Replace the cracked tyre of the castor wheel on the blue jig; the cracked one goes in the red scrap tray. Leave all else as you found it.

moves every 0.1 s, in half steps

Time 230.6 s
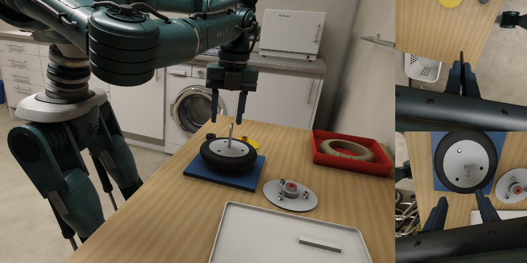C523 R525559407500600500600500491048e477513348 L538539493500600500404500529005e502494557

R606512442500568500500e518490518
R608512442500568498500
R607516440498570498500
R602526443498570498500
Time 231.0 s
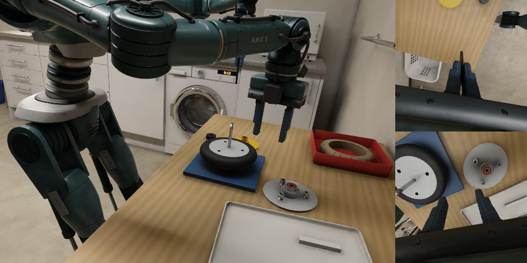C523 R548562394499600500581501442048e483511354 L538539493500600500404500529005e502494557

R585552453498558498500
R566574464500540496500
R538576479500520496500
R515562492498506498500
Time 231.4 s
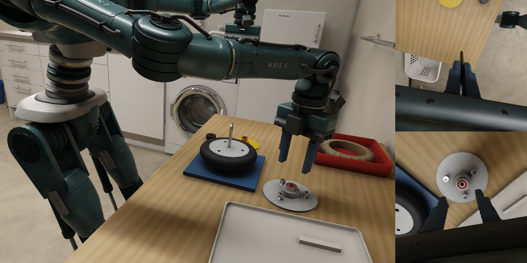C523 R559576388499600501564501423048e488515365 L538539492500600500404500529005e502494557

R504538500
hold
hold
hold
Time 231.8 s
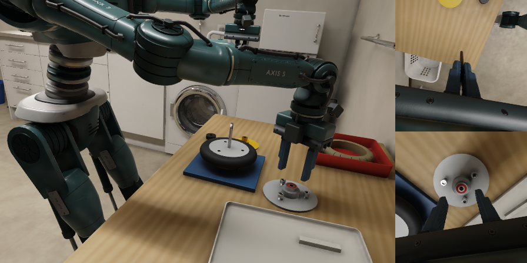C523 R560579388500600500564500423048e488516367 L538539492500600500404500529005e502494557

R500514500
R500530500
R500540500
R502544500
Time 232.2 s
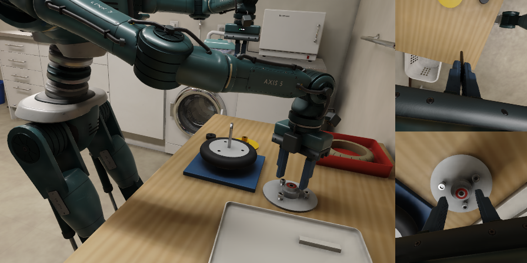C523 R560586388500600500564500423048e488518369 L538539493500600500404500529005e502494557

R502542500
R502532500
R500518500
hold
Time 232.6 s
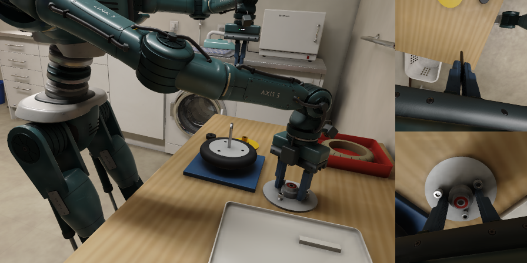C523 R560592388500600500564500423048e488521373 L538539493500600500404500529005e502494557

hold
hold
R500500500500502500460
R500500500500502500460
R500500500500500500460
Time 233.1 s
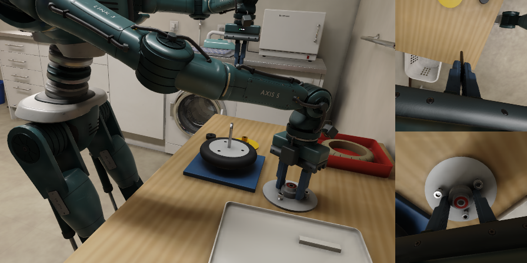C523 R560592388500600500563500423041e488521373 L538539493500600500404500529005e502494557

R500500500500500500490
R500500500500500500490
R500500500500500500490
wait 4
R500480500
R500456500
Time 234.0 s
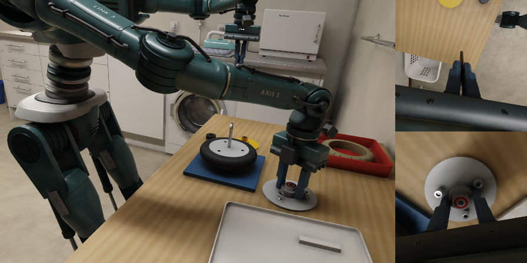C523 R560590388500600500563500423039e488521372 L538539493500600500404500529005e502494557

R502434500e501470474
R500422500e502464471
R500418500e499464474
R496418502e499468478
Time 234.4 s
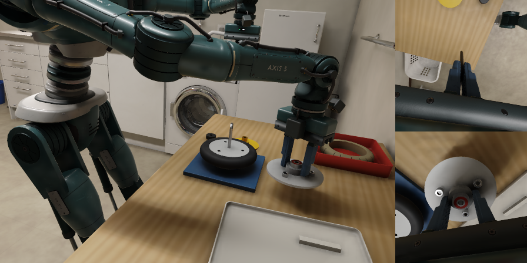C523 R560575388500600500563500423039e488514366 L538539493500600500404500529005e502494557

R489422507e497470476
R476428517
R459444527
R446462537500498500500
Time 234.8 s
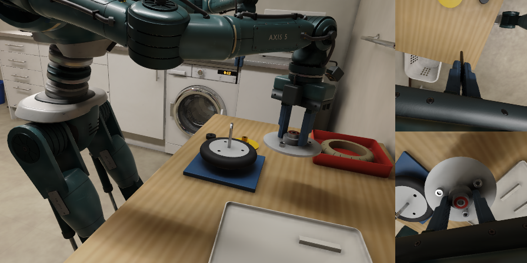C523 R555559392500600500563499423039e486509360 L538539493500600500404500529005e502494557

R437482542
R435494542
R442500537502500502500
R455500530
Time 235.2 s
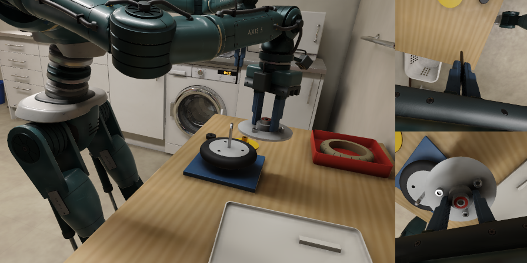C523 R541557400501600500564499423039e482512354 L538539493500600500404500529005e502494557

R476500517
hold
R500500500
hold
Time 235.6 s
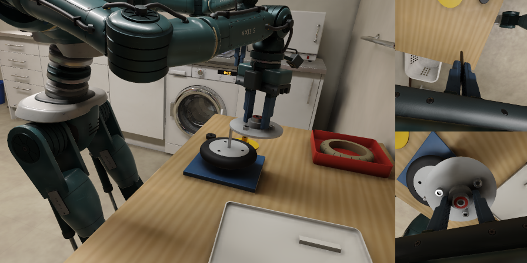C523 R538557402500600500564500423039e482513353 L538539493500600500404500529005e502494557

R499500504
R486500518
R472500532
R459500545e503504506
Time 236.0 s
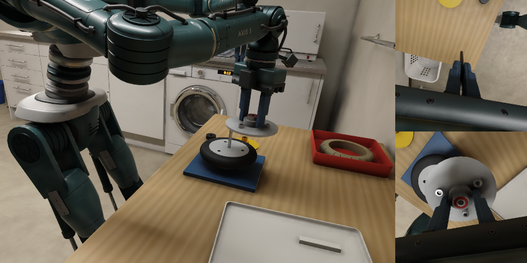C523 R535557406500600500564500423039e481514354 L538539492500600500404500529005e502494557

R454502552e503504508
R461508545
R472512534
R484508518
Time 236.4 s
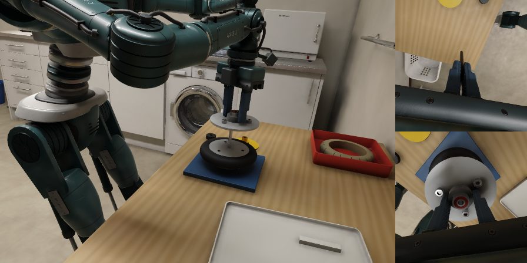C523 R527558415500600500564500423039e482515356 L538539493500600500404500529005e502494557

hold
hold
hold
R502502500
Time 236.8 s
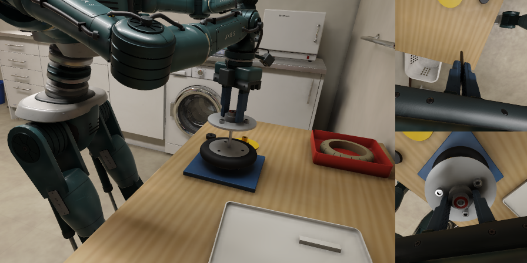C523 R526559416500600500564500423039e482516356 L538539492500600500404500529005e502494557

R500506500
R500510500
R500510500
R500510500
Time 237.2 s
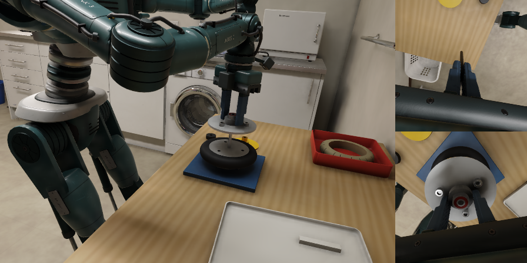C523 R526561416500600500564500423039e482517356 L538539493500600500404500529005e502494557

R500510500
R500510500
R500510500
R500510500
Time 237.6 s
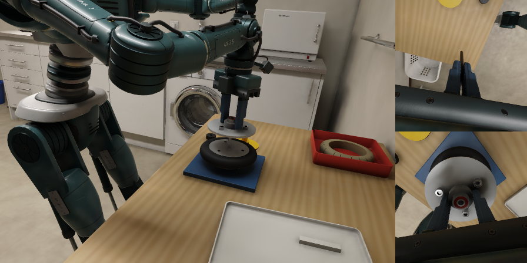C523 R526563416500600500564500423039e481518356 L538539493500600500404500529005e502494557

R500510500
R500510500500498500500
R500510500
R498510500
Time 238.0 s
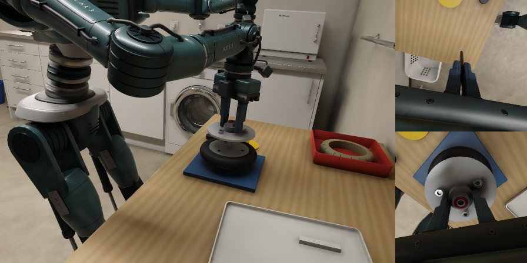C523 R526566416500600500565500424039e481519356 L538539493500600500404500529005e502494557

R498510500
R500508500
hold
hold
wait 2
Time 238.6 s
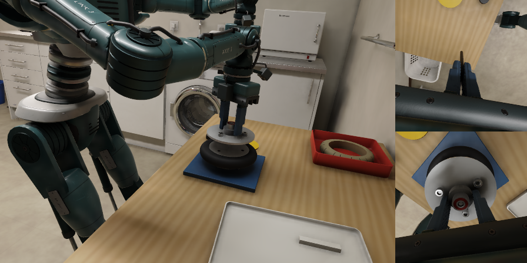C523 R526567416500600500565500424039e481520356 L538539493500600500404500529005e502494557

R502500500
hold
hold
hold
R498498500
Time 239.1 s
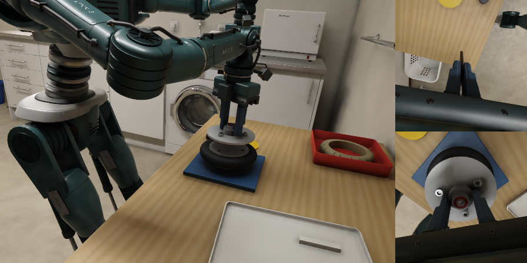C523 R526568416500600500565500424039e481520356 L538539493500600500404500529005e502494557

hold
hold
hold
R500514500
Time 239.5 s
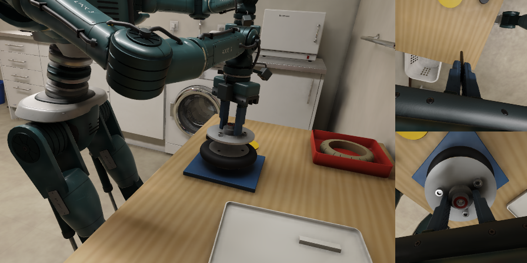C523 R526568416500600500565500424039e481520356 L538539493500600500404500529005e502494557

R500526500
R500532500
R500530500
R500518500
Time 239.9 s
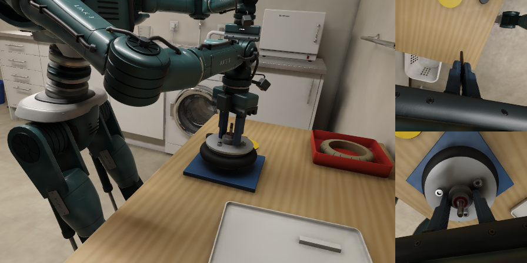C523 R526574416500600500565500424039e480522357 L538539493500600500404500529005e502494557

R500506500
hold
R500502500
hold
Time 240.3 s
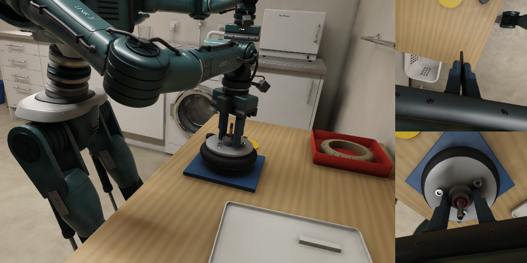C523 R526575416500600500565500424039e479523357 L538539493500600500404500529005e502494557

hold
R500500500
hold
R500500500500498500500
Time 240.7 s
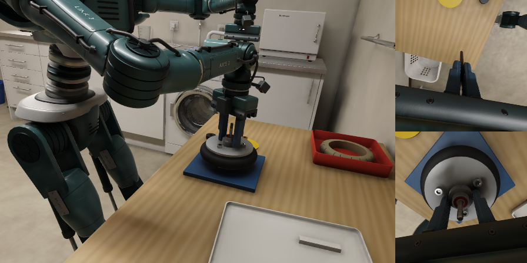C523 R526575416500600500565500424039e479523357 L538539492500600500404500529005e502494557

R500500500500494500500
R500500500500498500500
R500498500500504500500
R500500500500508500500
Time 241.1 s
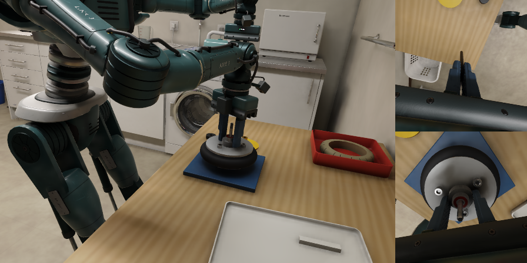C523 R526576416500600500565500424039e479523357 L538539493500600500404500529005e502494557

R500500500500508500500
hold
hold
R498500500500496500500
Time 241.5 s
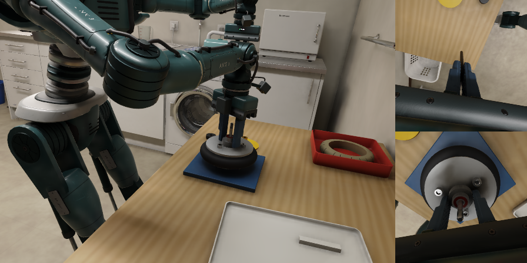C523 R526576416500600500563500422039e479523357 L538539493500600500404500529005e502494557

hold
R500502500500498500500
R500504500
R500504500
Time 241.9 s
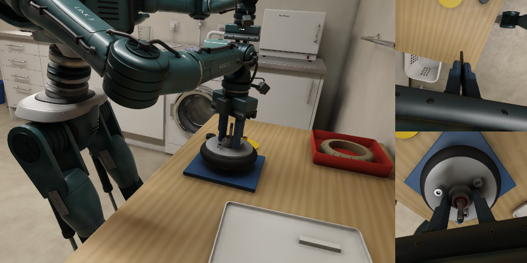C523 R526576416500600500564500423039e479523357 L538539493500600500404500529005e502494557

R500502500
hold
R500500500
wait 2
R500502500500500498510
hold
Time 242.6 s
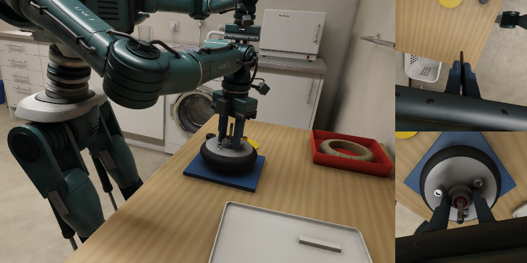C523 R526577416500600500564500423039e479524357 L538539493500600500404500529005e502494557

hold
hold
R500486500
R500464500
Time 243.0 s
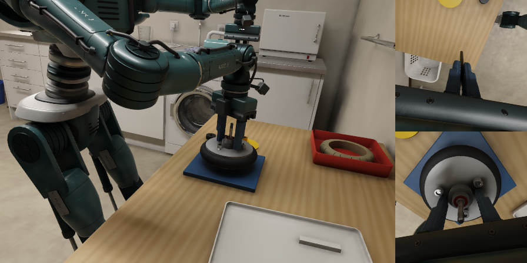C523 R526576416500600500564500423049e479523357 L538539493500600500404500529005e502494557

R500436498
R495412493500502502500
R482416470500522500500e496464470
R462450436500556500500e464480440
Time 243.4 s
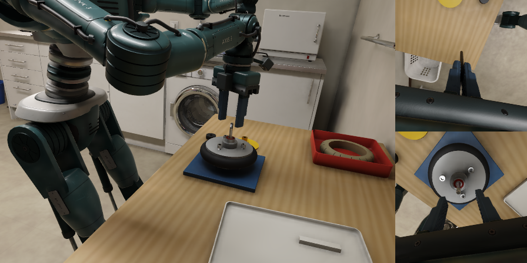C523 R525559413500600500559500419049e480517353 L538539493500600500404500529005e502494557

R447476412500580500500
R440488403500586500500
R439490401500586502500
R439490401500586502500
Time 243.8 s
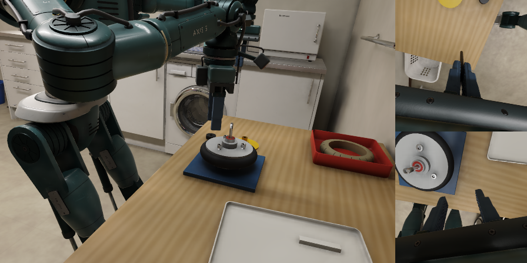C523 R512555393500600500500500400049e464516336 L538539492500600500404500529005e502494557

R439490401498586500500 L501500488
R439490401498586500500 L498502464500502500500
R439490401500586500500 L498504436500506500500
R439490401500586502500 L497504408500508500500
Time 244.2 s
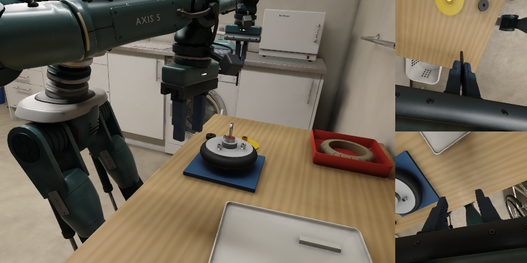C523 R499553371501600500439501421049e441511323 L538539485500600500405500531005e506494552

R439488401500586502500 L496504390500510500500
R439488401498586500500 L496504384500510500500
R440490403498586500500 L496506384500510498500
R440490403500584500500 L496506384500510498500
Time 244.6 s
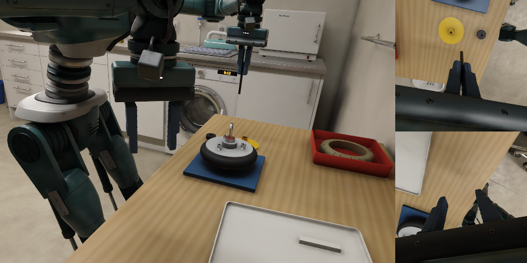C523 R486551349500600500403500475049e416497318 L537540460500600500408500538005e516495531

R449490414500574500500 L496506384498510500500
R462492436500556500500 L496506384498510500500
R475496461498534500500 L498506383500510498500
L498504383500510498500
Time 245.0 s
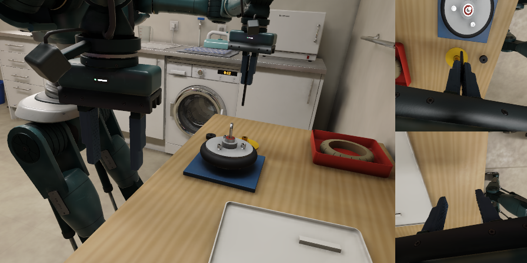C523 R477549334500600500402500518049e403485320 L537542434500600501411500545005e519495506

R498500496500502502500 L497514394498510500500
L497532410498508500500
L499546440
L501552474500502498500
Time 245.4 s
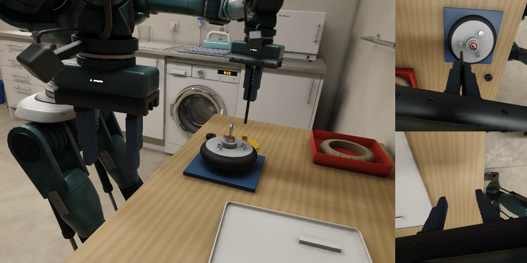C523 R476549334500600500402500519049e403485320 L536546416499600500413499550005e516497487

R500500502 L501542496
L502520500
hold
L500500500
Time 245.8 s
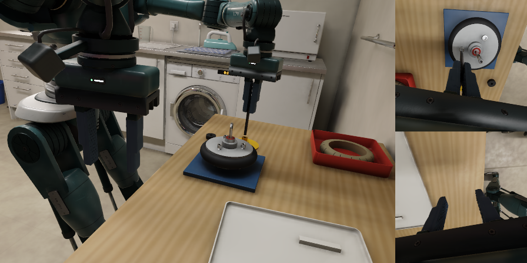C523 R477549334500600500402500519049e403485320 L536553414500600500414500550005e516499486

hold
L500506504498492500500
L501514508498480500500
L501522506500472500500
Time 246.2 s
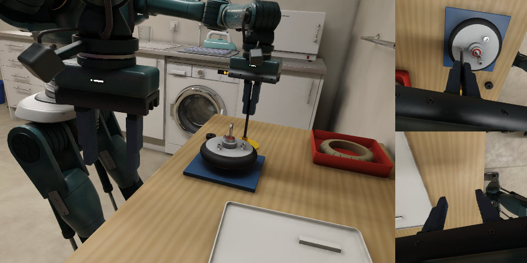C523 R477549334500600500402500519049e403485320 L536555415500600499409500542005e516500487

L498526502500468502500
L498520500500474500500
hold
L500502502500498500500
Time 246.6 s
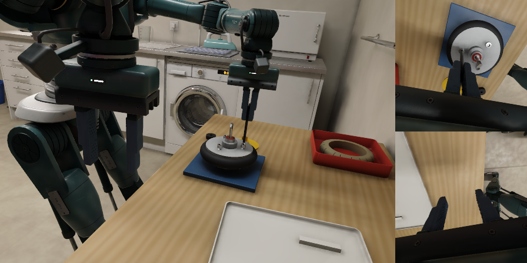C523 R477549334500600500402500519049e403485320 L536559415500600500404500528005e516503487

hold
L500500500
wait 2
L500502498
L500504498
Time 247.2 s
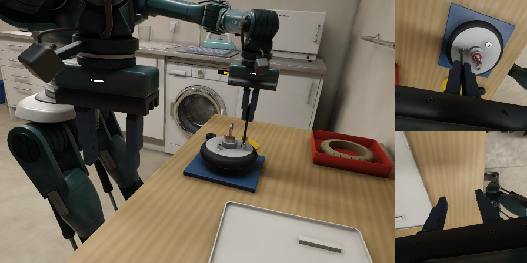C523 R477549334500600500402500519049e403485320 L536559415500600500404500528005e516503487

L500510500
L500512500
L500508500
hold
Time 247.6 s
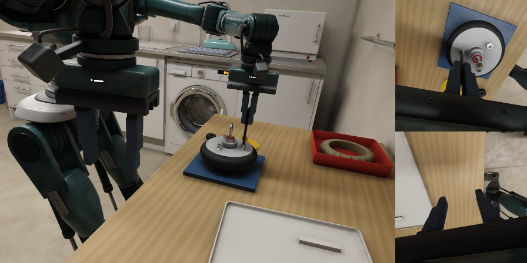C523 R477549334500600500402500519049e403485320 L536561415500600500404500528005e516504487

hold
L500500500500524500500
L502500500500554500500
L502500498500580500500
